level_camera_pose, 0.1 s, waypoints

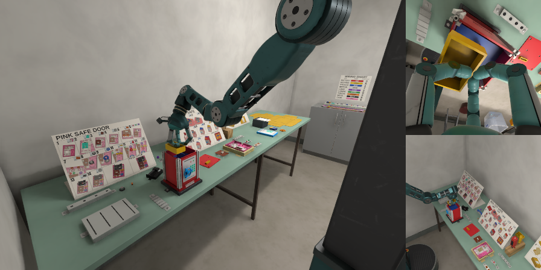R -104 353 796, 4 100 3, 68 -5 73, 2, tips 0 -11 137, 7 4 136, -7 4 136. Base. Camera 559, 0 35 94, 100 -1 0
R474588449504600503568495573002t500500500i500500500m500500500 B500500500

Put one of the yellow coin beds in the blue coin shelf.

R474589449503600503569496572000t500508495i492496493m508496494
